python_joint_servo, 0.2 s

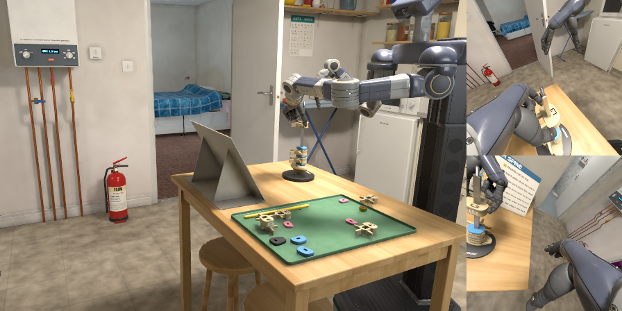R joints 101 60 -56 117 73 -95 0, 352 -422 1038, 0 0 -100, 100 0 0, 96, tips 15 -12 123, 21 106 124, 4 106 125, -13 107 122, -28 104 102. L joints -4 84 -84 59 115 -61 -12, 431 -201 997, -43 -11 -89, -26 97 1, 30, tips 15 -14 124, 15 -74 125, 6 -45 62, -10 -43 56, -22 -42 50. Torso joints 582. Base. Camera 822 1497 1275, -5 -97 -25, -100 5 1
right.servo_j([1.761, 1.051, -0.970, 2.048, 1.271, -1.651, 0.008])
right.gripper.move(0.096)
right.move_thumb(0.015, -0.012, 0.123)
right.move_index(0.021, 0.106, 0.124)
right.move_middle(0.004, 0.106, 0.125)
right.move_ring(-0.013, 0.107, 0.122)
right.move_little(-0.028, 0.104, 0.102)
left.servo_j([-0.066, 1.462, -1.473, 1.023, 2.009, -1.070, -0.218])
left.gripper.move(0.030)
left.move_thumb(0.015, -0.014, 0.124)
left.move_index(0.015, -0.074, 0.125)
left.move_middle(0.006, -0.045, 0.062)
left.move_ring(-0.010, -0.043, 0.056)
left.move_little(-0.022, -0.042, 0.050)
torso.move(0.582)
base.move(0.000, 0.000, 0.000)

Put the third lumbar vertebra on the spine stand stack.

right.servo_j([1.762, 1.048, -0.972, 2.048, 1.269, -1.650, 0.006])
left.servo_j([-0.073, 1.374, -1.504, 0.998, 1.982, -1.010, -0.280])
left.gripper.move(0.015)
left.move_thumb(0.016, -0.033, 0.122)
left.move_index(0.017, -0.056, 0.121)
